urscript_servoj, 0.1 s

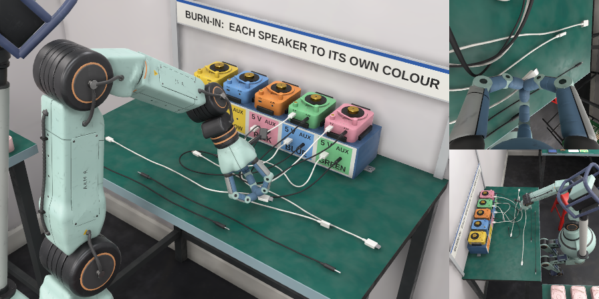R joints 7 -12 123 -37 50 153, 373 -160 44, 12 -50 -86, -73 -63 26, 1, tips 0 -10 132, 6 3 130, -8 5 132. Torso joints 11. Base. Camera -481 -704 828, 67 50 -54, 60 -80 1
servoj([0.1140, -0.2055, 2.1457, -0.6472, 0.8724, 2.6662])
rq_move(253)
set_thumb([0.000, -0.010, 0.132])
set_index([0.006, 0.003, 0.130])
set_middle([-0.008, 0.005, 0.132])
set_torso([0.011])
set_base([0.000, 0.000, 0.0000])

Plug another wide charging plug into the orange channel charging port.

servoj([0.1157, -0.2852, 2.2079, -0.6548, 0.8125, 2.5326])
rq_move(255)
set_thumb([0.000, -0.007, 0.130])
set_index([0.005, 0.002, 0.130])
set_middle([-0.004, 0.002, 0.129])
set_base([0.000, 0.000, 0.0002])
